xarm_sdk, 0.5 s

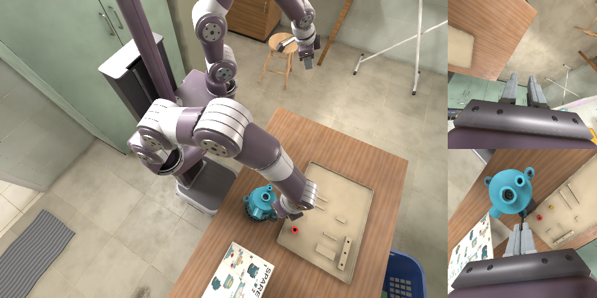R 484 -122 284, 0 0 -100, 54 84 0, 5. L 329 429 420, 32 30 -90, -38 91 16, 24. Base. Camera 395 -318 1004, -25 37 -89, 86 51 -3
right.set_servo_cartesian([483.9, -121.8, 283.7, 179.9, -0.2, 147.1])
right.set_gripper_position(47)
left.set_servo_cartesian([328.7, 429.1, 420.2, 169.8, 24.0, -161.3])
left.set_gripper_position(214)
base.move(0.0, 0.0, 0.0)

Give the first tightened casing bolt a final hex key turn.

right.set_servo_cartesian([480.3, -120.5, 280.8, 179.9, -0.2, 161.4])
right.set_gripper_position(0)
left.set_servo_cartesian([328.5, 429.2, 420.3, 169.9, 24.1, -161.2])
base.move(0.1, 0.1, 0.0)
